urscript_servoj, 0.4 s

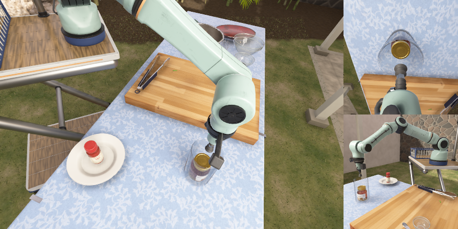R joints 87 66 40 69 -43 59 -105, 487 -743 187, 0 0 -100, -89 45 0, 40. Camera 254 -901 626, 33 55 -77, 90 -43 8
servoj([1.5171, 1.1547, 0.7013, 1.2094, -0.7583, 1.0321, -1.8395])
rq_move(0)

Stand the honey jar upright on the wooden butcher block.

servoj([1.5061, 1.1985, 0.6775, 1.2015, -0.7723, 0.9927, -1.8350])
rq_move(255)
